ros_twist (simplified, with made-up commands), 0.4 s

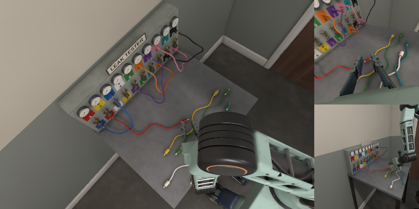R 421 18 93, 61 -56 -56, -68 -74 0, 29. Base. Camera 319 224 938, 30 -21 -93, -75 -65 -10

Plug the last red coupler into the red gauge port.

twist: {linear: {x: -0.015, y: -0.048, z: -0.054}, angular: {x: 0.02, y: 0.00, z: -0.12}}
gripper: {position: 0.029}
cmd_vel: {linear: {x: 0.000, y: 0.000}, angular: {z: 0.000}}
